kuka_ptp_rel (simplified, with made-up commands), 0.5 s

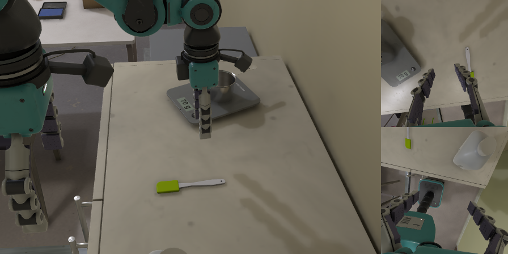R joints 0 7 115 0 90 0, 472 -180 288, 0 0 -100, 0 -100 0, 116. L joints -3 54 124 0 88 5, 700 147 100, 4 1 -100, 4 -100 0, 53. Torso joints 334. Camera 606 -536 668, 8 76 -65, 100 -9 1

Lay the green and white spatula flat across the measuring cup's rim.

L: PTP_REL {A1 -5.92, A2 2.33, A3 4.75, A4 0.13, A5 1.42, A6 6.49}
